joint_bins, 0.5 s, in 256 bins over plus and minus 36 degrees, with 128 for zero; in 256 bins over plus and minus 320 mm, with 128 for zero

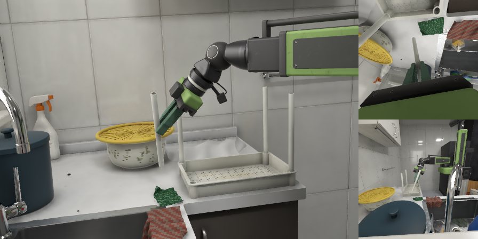R joints -40 62 21 -52 -66, 566 534 205, 28 62 -73, -93 -1 -37, 15. Torso joints 693. Camera -378 619 420, 97 -14 -20, -16 -99 -6

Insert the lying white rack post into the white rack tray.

150 113 157 97 154 0 128
